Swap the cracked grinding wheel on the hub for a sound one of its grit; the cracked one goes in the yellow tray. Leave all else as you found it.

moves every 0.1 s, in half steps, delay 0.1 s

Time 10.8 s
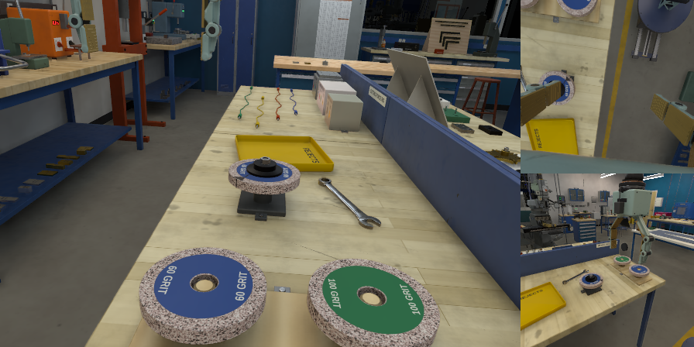C522 R455512406500600500400500505176e390367328

hold
B504500500
B515500500
B530500500
B544500500
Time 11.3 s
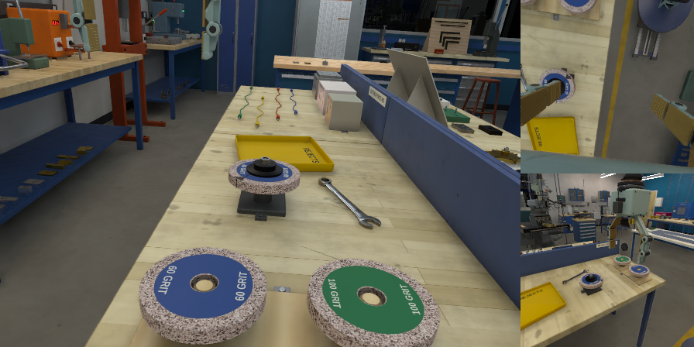C522 R455512410500600501400500505176e390367330

B553500501
B556500501
B553499500
B547499500
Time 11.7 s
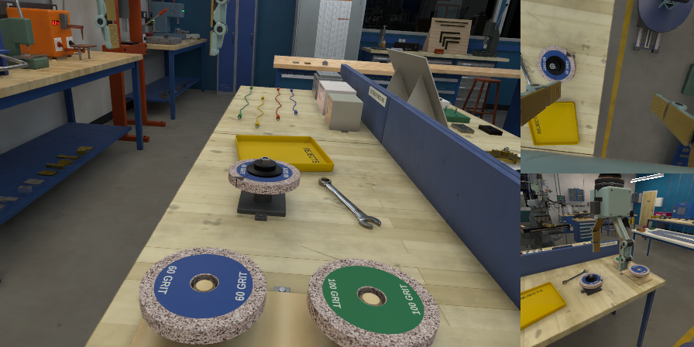C522 R456512433500600500400500505176e391367351

B536500500
B521500500
hold
hold
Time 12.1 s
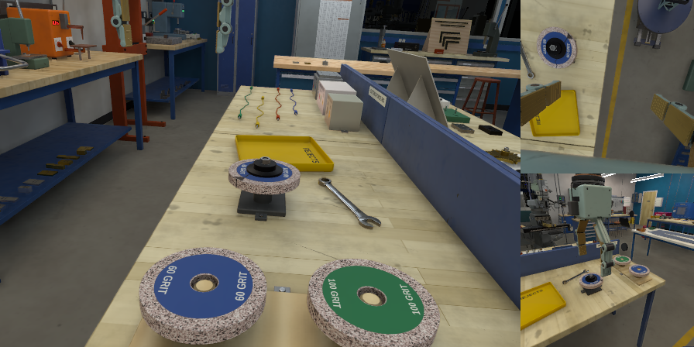C522 R457512446500600499400500505176e392367367

hold
hold
hold
hold
R519510492500516500460
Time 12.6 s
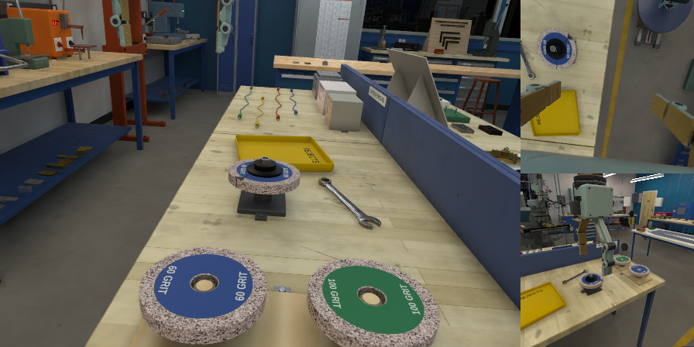C522 R457512445500600500400500505176e392367366

R538522484500534500460
R559534474500548500460
R568538469500558500500
R576540468500562498460
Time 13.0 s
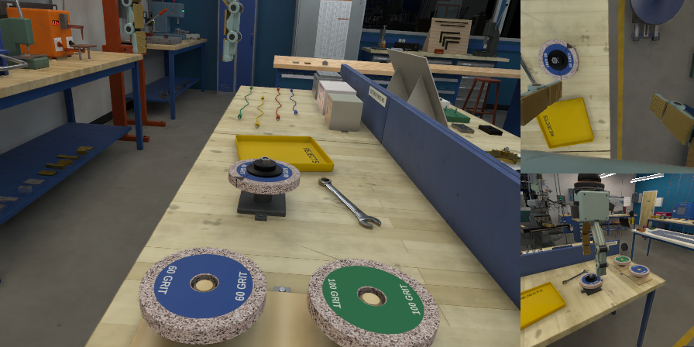C522 R463516442499600500403499526168e397369367

R576540470500562498460
R574542468500562498460
R576542468500564498460
R574542468500562496460
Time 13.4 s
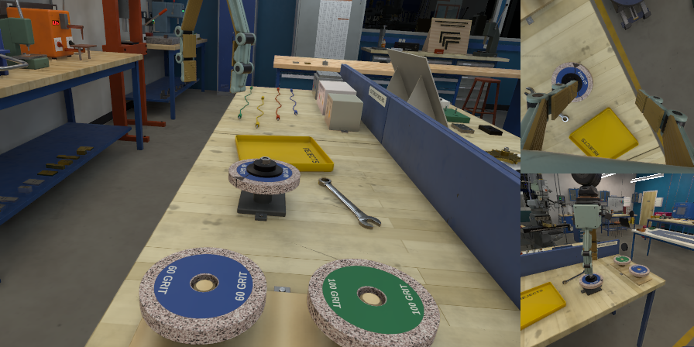C522 R479525435498600500426499567117e409375367

R574544470498562496460
R570550470498562498460
R568552471500562498460
R559556474500560496471
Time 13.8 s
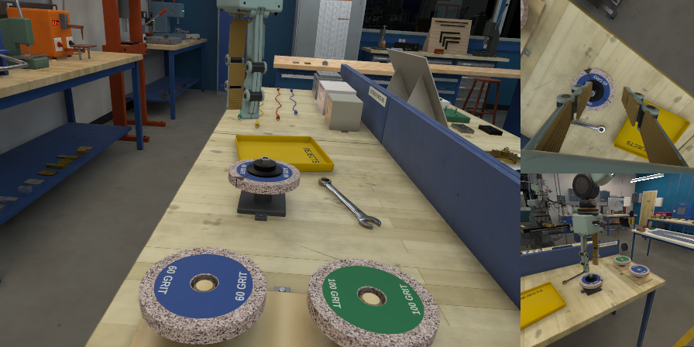C522 R495534429498600500464499593059e421382368

R549556479498554496500
R532548487498536496500
R515534494500518496500
R502516498
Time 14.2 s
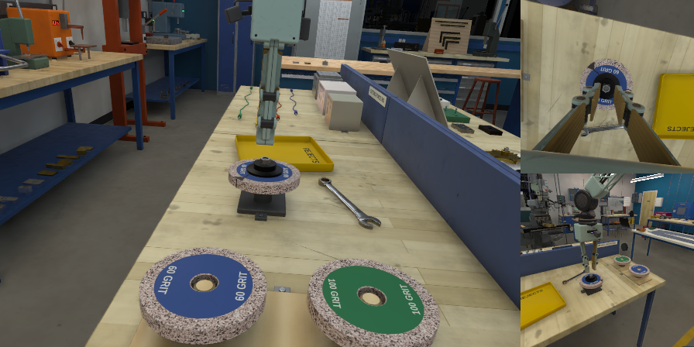C522 R505546424498600500502500600030e431390369

hold
hold
hold
R500518500500500500500
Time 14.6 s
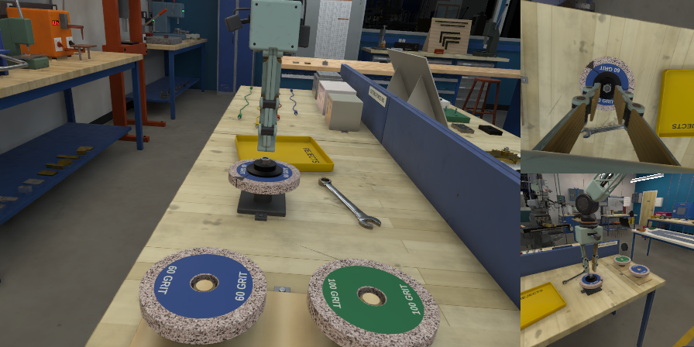C522 R506548424500600500504500600030e431390369

R498532500500502500500
R500536500
R498526500
R500518500
